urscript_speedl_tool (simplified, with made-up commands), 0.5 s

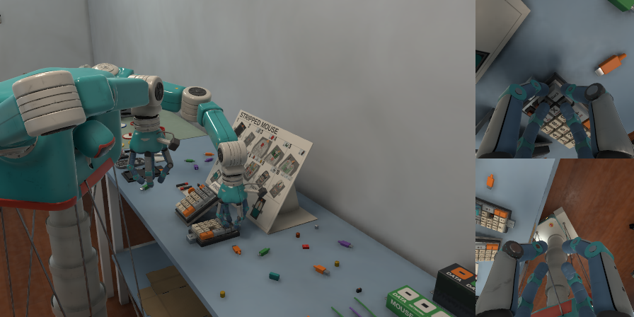R -204 440 980, 1 100 -1, -99 1 -12, 29, tips 0 -21 123, 22 0 123, 0 21 123, -21 0 123. L -10 656 1158, 1 100 0, 50 -1 -87, 25, tips 0 19 123, 19 0 123, 0 -19 123, -19 0 123. Base. Camera 702, 0 37 93, 100 -1 0

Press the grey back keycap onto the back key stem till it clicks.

right: speedl(in_tool([0.000, 0.000, 0.000, 0.00, 0.00, 0.00]), a=5)
right: rq_move(196)
right: set_thumb([0.000, 0.000, 0.000])
right: set_index([0.000, 0.000, 0.000])
right: set_middle([0.000, 0.000, 0.000])
right: set_ring([0.000, 0.000, 0.000])
left: speedl(in_tool([0.000, 0.000, -0.013, 0.00, 0.00, -0.07]), a=5)
left: rq_move(224)
left: set_thumb([0.000, -0.010, 0.000])
left: set_index([-0.008, 0.000, 0.000])
left: set_middle([0.000, 0.012, 0.000])
left: set_ring([0.012, 0.000, 0.000])
set_base([0.000, 0.000, 0.000])
